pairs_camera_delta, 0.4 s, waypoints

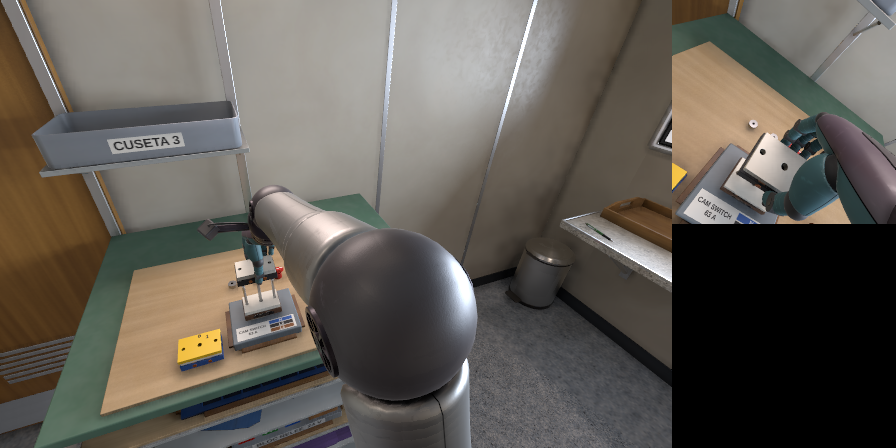R -175 96 704, -9 85 52, -41 -51 76, 54, tips 15 12 125, 21 81 125, 4 81 125, -13 79 121, -28 78 109. Base. Camera 626, 0 -84 -55

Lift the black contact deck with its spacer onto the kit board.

position x=-97 y=+8 z=+0 rotation rx=-0.1 ry=-0.6 rz=+0.1 grip=-15 thumb thumb_x=+0 thumb_y=+14 thumb_z=-1 index index_x=+0 index_y=-7 index_z=-1 middle middle_x=+0 middle_y=-2 middle_z=-1 ring ring_x=+0 ring_y=-3 ring_z=+0 little little_x=+0 little_y=+0 little_z=+0 | base forward=+0 left=+0 turn_left=+0.0
